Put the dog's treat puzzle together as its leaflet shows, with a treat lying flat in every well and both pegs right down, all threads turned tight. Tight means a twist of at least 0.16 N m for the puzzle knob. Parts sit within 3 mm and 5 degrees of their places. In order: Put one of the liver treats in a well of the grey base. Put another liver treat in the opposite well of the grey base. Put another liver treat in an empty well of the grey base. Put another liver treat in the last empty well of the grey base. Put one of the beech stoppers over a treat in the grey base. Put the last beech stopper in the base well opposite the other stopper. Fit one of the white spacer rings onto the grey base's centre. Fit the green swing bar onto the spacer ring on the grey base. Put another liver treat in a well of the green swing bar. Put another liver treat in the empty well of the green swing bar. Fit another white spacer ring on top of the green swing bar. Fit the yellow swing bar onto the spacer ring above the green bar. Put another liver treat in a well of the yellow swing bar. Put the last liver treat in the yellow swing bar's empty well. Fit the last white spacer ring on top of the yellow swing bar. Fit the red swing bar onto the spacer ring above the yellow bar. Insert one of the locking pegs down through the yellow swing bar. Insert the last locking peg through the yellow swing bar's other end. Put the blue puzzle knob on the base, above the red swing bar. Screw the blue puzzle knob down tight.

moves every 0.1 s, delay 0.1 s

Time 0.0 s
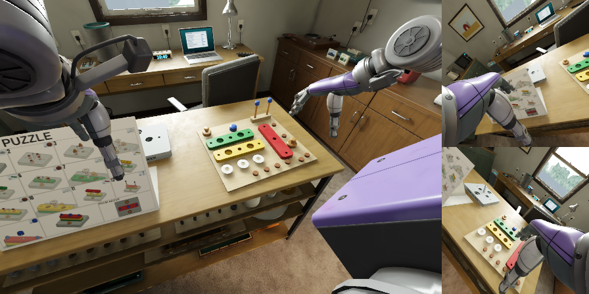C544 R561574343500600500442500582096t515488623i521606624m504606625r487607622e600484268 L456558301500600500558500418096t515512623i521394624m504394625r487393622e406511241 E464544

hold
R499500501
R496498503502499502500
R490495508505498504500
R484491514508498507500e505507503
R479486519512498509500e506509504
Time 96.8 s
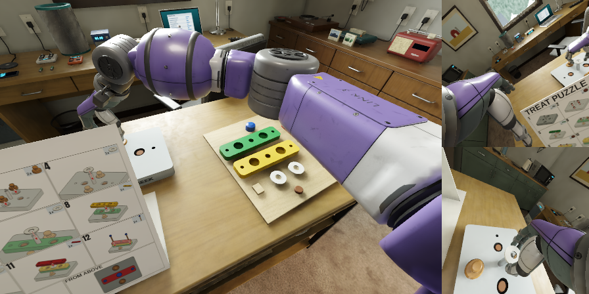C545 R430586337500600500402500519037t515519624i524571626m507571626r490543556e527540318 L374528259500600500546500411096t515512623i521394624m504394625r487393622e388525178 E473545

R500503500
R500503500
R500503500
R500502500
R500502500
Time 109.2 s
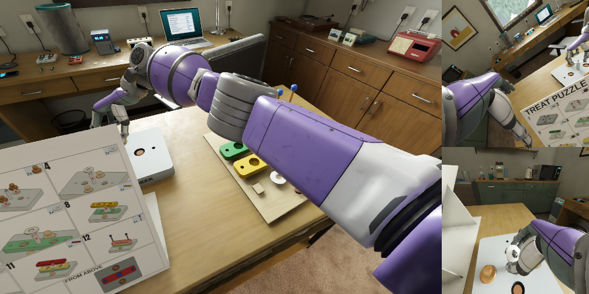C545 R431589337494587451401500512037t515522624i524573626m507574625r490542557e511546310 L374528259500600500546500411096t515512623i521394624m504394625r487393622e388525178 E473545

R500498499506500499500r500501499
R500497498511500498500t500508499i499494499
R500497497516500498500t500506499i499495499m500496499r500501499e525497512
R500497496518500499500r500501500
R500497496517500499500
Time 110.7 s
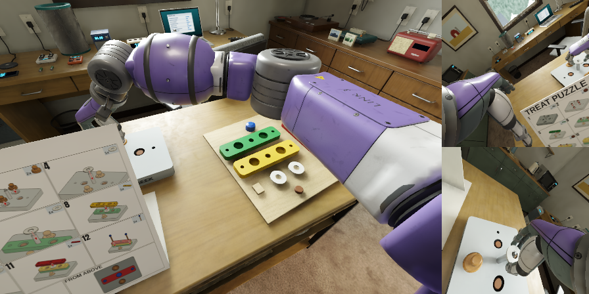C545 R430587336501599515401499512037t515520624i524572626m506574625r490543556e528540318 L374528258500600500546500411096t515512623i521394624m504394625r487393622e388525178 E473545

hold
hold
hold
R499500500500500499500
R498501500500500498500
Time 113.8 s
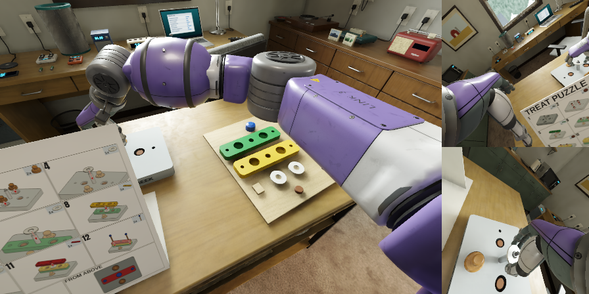C545 R430589336503599514401502512045t516516624i524575625m506578625r490543556e526541317 L374528258500600500546500411096t515512623i521394624m504394625r487393622e388525178 E473545

Rr500499505
Rr500499505
R500500501497500500500m501500500r500499504
R500500502492500501500t499500500r500499504
R500500503487500502500
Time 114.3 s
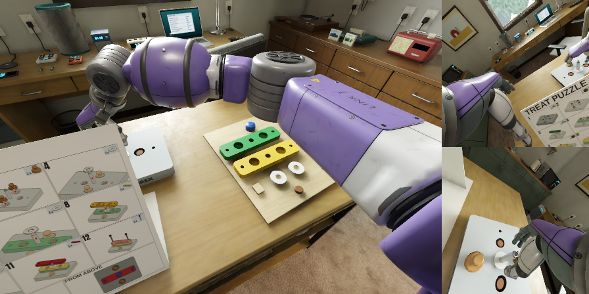C545 R430589336503600509401502512052t515513624i524580625m506581625r490541565e526542317 L374528258500600500546500411096t515512623i521394624m504394625r487393622e388525178 E473545

R501500503484500502500
R501500504482500502500
R501500504481500503500
R501500503481500503500
R501500503482500503500
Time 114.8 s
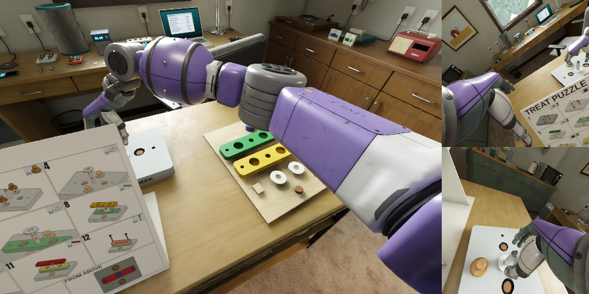C545 R430589337498597476401501512052t515513624i524580625m507581625r490540566e521546315 L374528258500600500546500411096t515512623i521394624m504394625r487393622e388525178 E473545

R500501504482500502500
R500501504484500502500
R500501502486501502500
R501501502489501501500
R501500501494500501500
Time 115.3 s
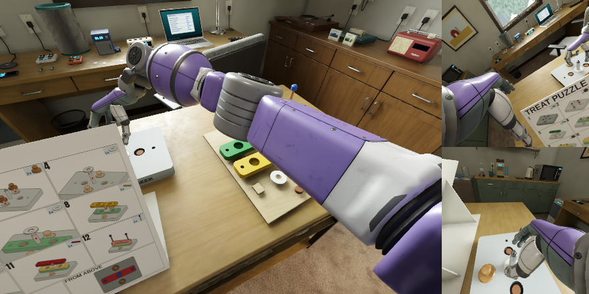C545 R430589337494587450401500512052t515513624i524580625m507581625r490540566e509546309 L374528258500600500546500411096t515512623i521394624m504394625r487393622e388525178 E473545

R500500500
hold
hold
hold
R500497501t500496500i500504500m500503500
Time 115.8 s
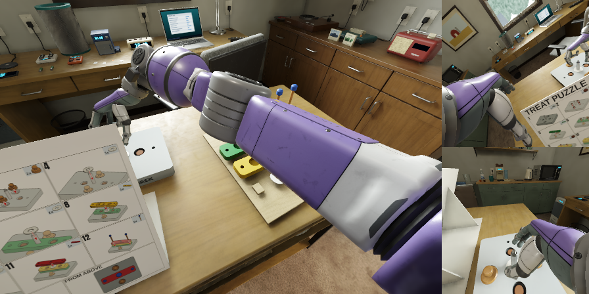C545 R430589337494585448401500512052t515513624i524580625m507581625r490540566e508545309 L374528258500600500546500411096t515512623i521394624m504394625r487393622e388525178 E473545

R500494501t500495500i500505500m500504500
R500490500499500500500
R500487500
R502482500500501500500
R505478501501502500500
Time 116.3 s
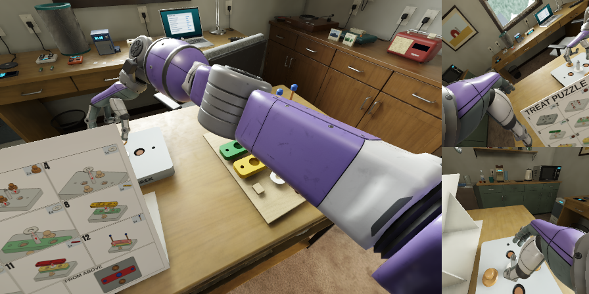C545 R431581338493585448401500513061t515509624i524585625m507585625r490540566e510543310 L374528258500600500546500411096t515512623i521394624m504394625r487393622e388525178 E473545

R516481504502504499500
R527487506502507499500e553505520
R540494508503510500500e567507521
R549499509504512500500
R553503510504513499500
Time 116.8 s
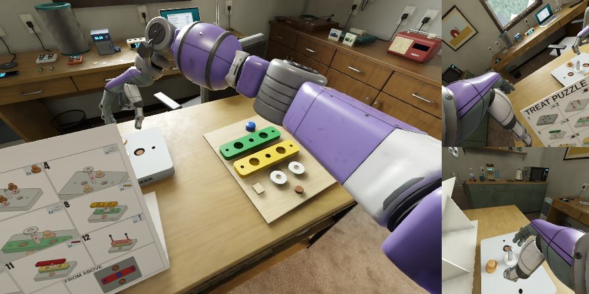C545 R447576341487588454404500528061t515509624i524585625m507585625r490540566e539545319 L374528258500600500546500411096t515512623i521394624m504394625r487393622e388525178 E473545

R553505510504513498500
R553507509504513498500
R553508509504513498500e556497492
R553510510504513497500
R553510511504513497500
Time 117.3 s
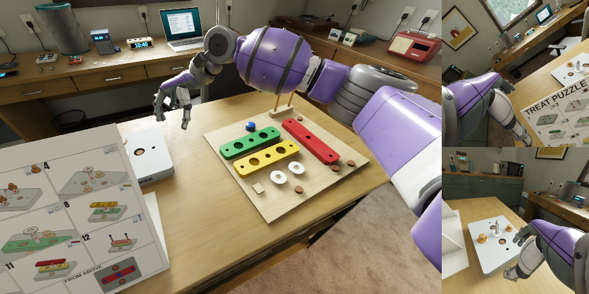C545 R479581348480593468416500554061t515509624i524585625m507585625r490540566e572546316 L374528258500600500546500411096t515512623i521394624m504394625r487393622e388525178 E473545

R552511510503513497500
R553511511503513497500
R552512511504513497500
R551512510504513496500
R551513510503513496500
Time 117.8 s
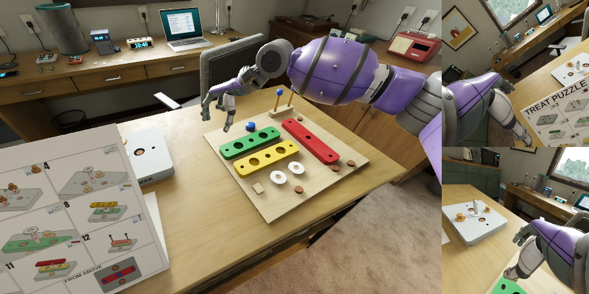C545 R508588354479596480432500573061t515509624i524585625m507585625r490540566e595544305 L374528258500600500546500411096t515512623i521394624m504394625r487393622e388525178 E473545

R551515510503514496500
R547517509503513496500
R544519509502512496500
R533520507502510497500
R521520505502507497500
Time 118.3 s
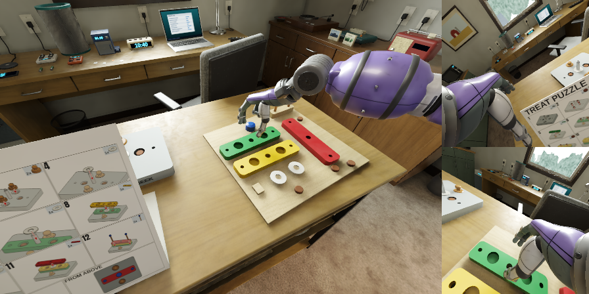C545 R529597358481597488448500586061t515509624i524585625m507585625r490540566e607541294 L374528258500600500546500411096t515512623i521394624m504394625r487393622e388525178 E473545

R510517502501504498500
R504514501
R501508500
hold
hold
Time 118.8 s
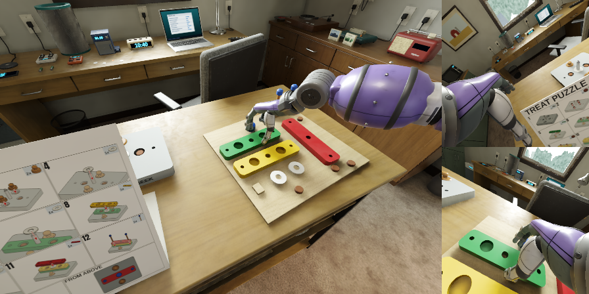C545 R532603359482598490451500587061t515509624i524585625m507585625r490540566e608542293 L374528258500600500546500411096t515512623i521394624m504394625r487393622e388525178 E473545

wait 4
R499504500
R498508499
R498512499
R499513499e497501503
R500511500e498500502
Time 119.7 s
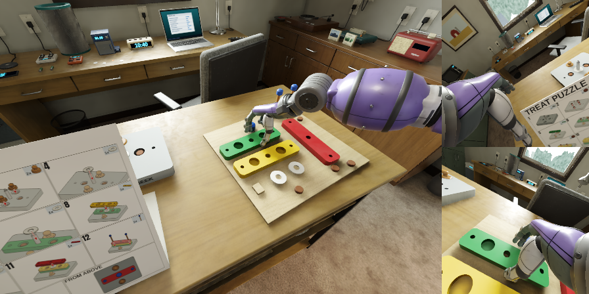C545 R531607359482598490451500587061t515509624i524585625m507585625r490540566e607543294 L374528259500600500546500411096t515512623i521394624m504394625r487393622e388525178 E473545

R500507501e499501501
R500505500e499501501
hold
hold
hold
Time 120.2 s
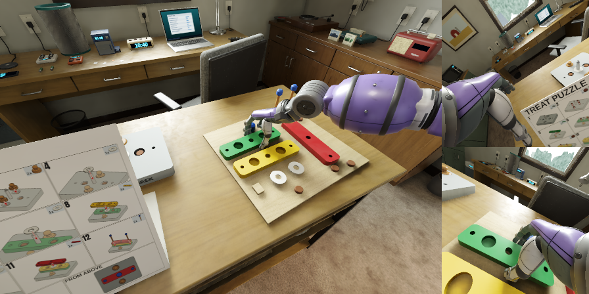C545 R531609359482598490451500587060t515509624i524585625m507584625r490540566e606543294 L374528259500600500546500411096t515512623i521394624m504394625r487393622e388525178 E473545

Rt500506500i500495500m500495500
hold
Ri500495500
Rt500499500i500495500m499495500
Ri500495500
Ri500501500m500495500
Rm500495500
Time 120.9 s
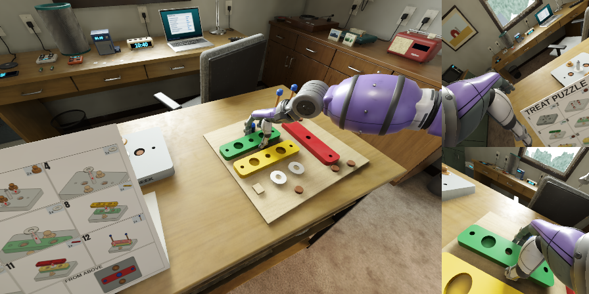C545 R531609359482598491451499587054t514511624i524579625m507580625r490540566e606543294 L374528259500600500546500411096t515512623i521394624m504394625r487393622e388525178 E473545

Ri500502500
Rm500495500
hold
Rm500495500
Rm499499500
Rt501509499i500496500m499496499r500500499
Rt501518498i499491499m499491498r500500497
R501502499t502524496i499489498m499488497
Rm500487497r500500497
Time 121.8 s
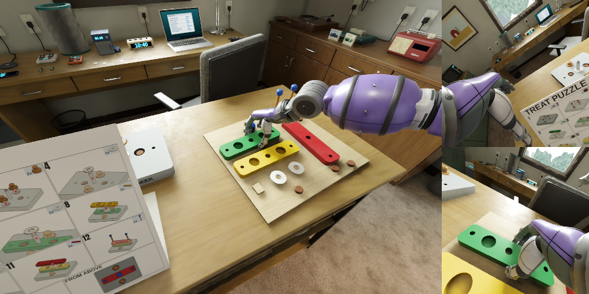C545 R531609359482598491451499587049t515514624i524578625m506578625r490540563e606543294 L374528259500600500546500411096t515512623i521394624m504394625r487393622e388525178 E473545

Rt502523496i499488498m500485496r500500497
hold
Rm499485497r500500497
hold
Rm499486497r500501497
R501500499
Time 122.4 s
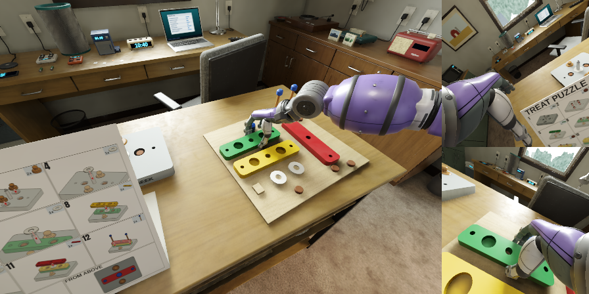C545 R531609359482598491451499587048t515514624i524578625m507578625r490541559e606543294 L374528259500600500546500411096t515512623i521394624m504394625r487393622e388525178 E473545

R501498499
R500494500r500501498
R499489500
R493484499
R483478497
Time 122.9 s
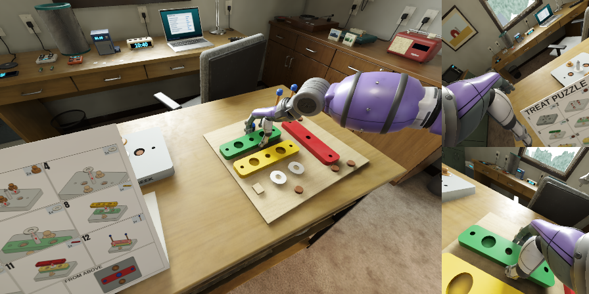C545 R531606358482598490451500587048t515514624i524578625m506577625r490542556e607542294 L374528258500600500546500411096t515512623i521394624m504394625r487393622e388525178 E473545

R471476494500501500500
R460476491
R454478490499501500500
R451479490
R450481489500501500500e468503524
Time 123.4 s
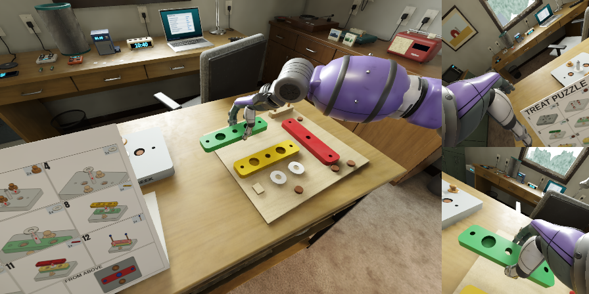C545 R509593354482598489453501588048t515514624i523578625m506577625r490542556e597545303 L374528259500600500546500411096t515512623i521394624m504394625r487393622e388525178 E473545

R449481489e465501524
R449482489500501500500e461502523
R450483489500502500500e458502521
R449483489t500523496r500501500e455500519
R449485489500501500500e452497517
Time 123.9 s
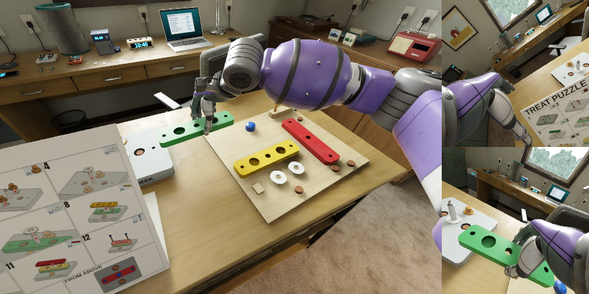C545 R484584349482598490455501589048t515514624i523578625m506577625r490542556e575546315 L374528259500600500546500411096t515512623i521394624m504394625r487393622e388525178 E473545

R448485489500501500500
R449486489
R447487488501501501500
R448489488500502501500e448492503
R449491489
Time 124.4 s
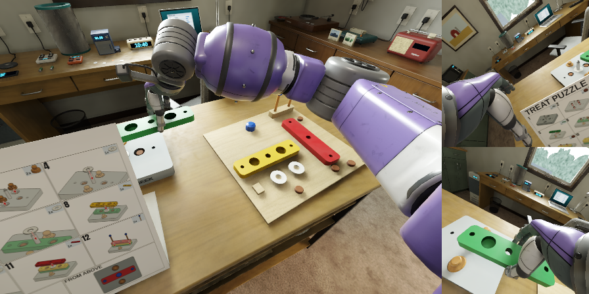C545 R452576342481598490457501590048t514514624i523577625m506577625r490543556e547543320 L374528258500600500546500411096t515512623i521394624m504394625r487393622e388525178 E473545

R455496490500501500500
R464502492
R474508494
R484513496501501501500
R493514498
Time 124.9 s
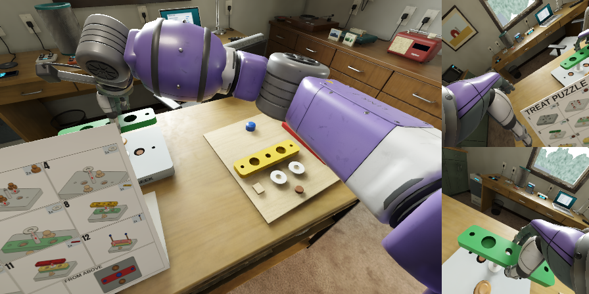C545 R435577338482598490458501591048t514514624i523577625m506577625r490543556e529543318 L374528258500600500546500411096t515512623i521394624m504394625r487393622e388525178 E473545

R498510500
R500504500
hold
hold
hold
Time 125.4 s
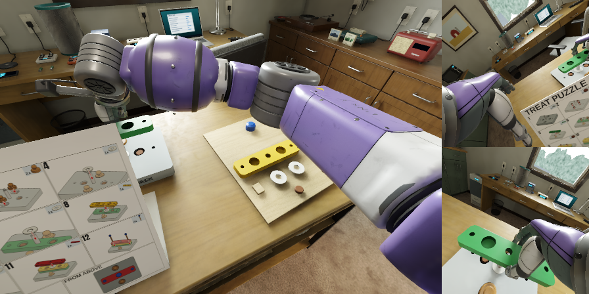C545 R434581338481598491459500591048t514514624i523577625m506577625r490543556e529545318 L374528258500600500546500411096t515512623i521394624m504394625r487393622e388525178 E473545

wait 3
R499506501t502524496
R498512501499501501500
R499513501
R500511500e501501500
R500514500e501504499
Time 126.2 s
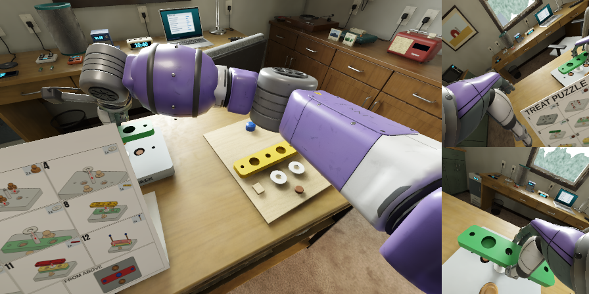C545 R433586338480598491460501592048t514514624i523577625m506577625r490543556e529547317 L374528258500600500546500411096t515512623i521394624m504394625r487393622e388525178 E473545

R500519500e500510498
R500526500e500515497
R500529500e500514497
R500524499e500511498
R500514500
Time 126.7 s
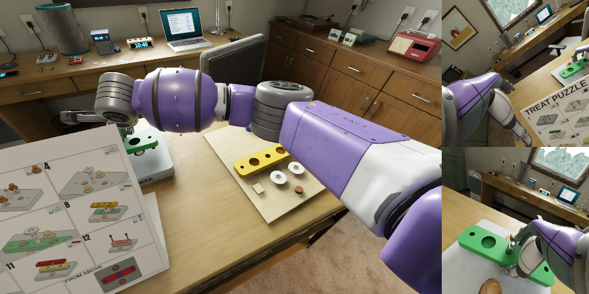C545 R433598338480598490460501591048t514514624i523577625m506577625r490543556e529554316 L374528259500600500546500411096t515512623i521394624m504394625r487393622e388526178 E473545

R501507500
hold
hold
R500500500
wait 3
Rt501512499i500494500m500493499
Rt501500500i500499500m500499500
R500499500t500499500i500501500m500501500
Rt500499500i500502500m500502500
R500496500t499499500i500502500m500502500
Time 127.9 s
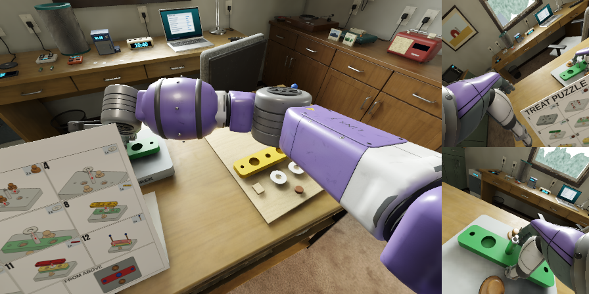C545 R433600338480598491460501592052t515512624i524579625m506579625r490543556e529554316 L374528258500600500546500411096t515512623i521394624m504394625r487393622e388525178 E473545

R500491500t500498500i500503500m500503500
R500484500t500496500i500505500m500506500r500498504
R501480501m500505500r500499505
R505481503t501498500i500503500r500499505
R509485506t501500500r500499505
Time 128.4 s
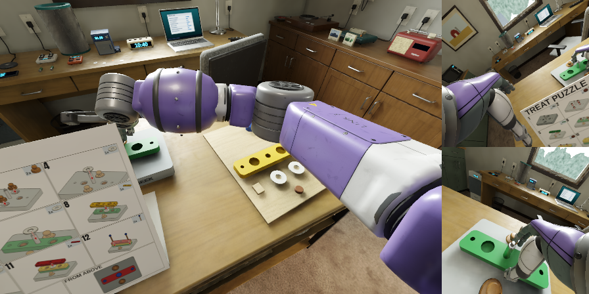C545 R434593339480598491460500592062t514508625i524584625m506585625r490542560e530551317 L374528258500600500546500411096t515512623i521394624m504394625r487393622e388525178 E473545

R509491506r500499505
R508496505r500499504
R504499503
R501500501
hold
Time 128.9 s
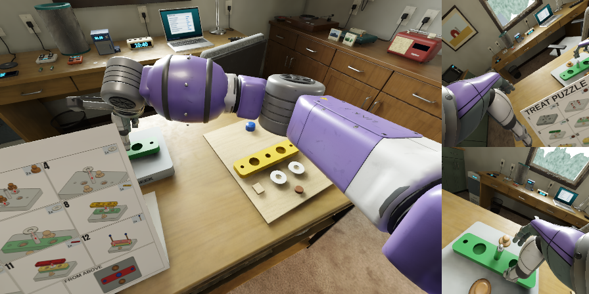C545 R438590341480598491460500592062t515508624i524585625m506585625r490540566e533550318 L374528258500600500546500411096t515512623i521394624m504394625r487393622e388525178 E473545

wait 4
Ri500502500m500499500
Rt500495501i498507501m499488496
Rt500488500i495514500m498470481
Rt500483499i494516499m499464463
Rt500485498i494511498m501474461
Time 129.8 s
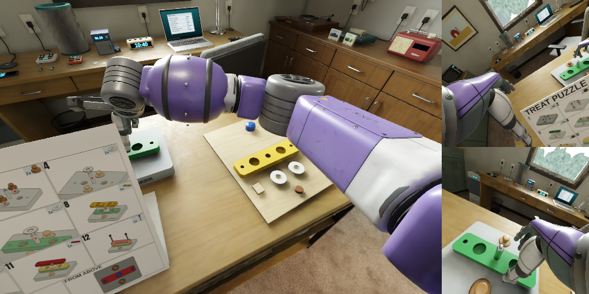C545 R437590341480598491460501592065t515497625i519599626m505555605r490540566e533550318 L374528258500600500546500411096t515512623i521394624m504394625r487393622e388525178 E473545

Ri496506498m501488473
hold
Rm501498493
Rm500500495
R501497500t500505501i500495500
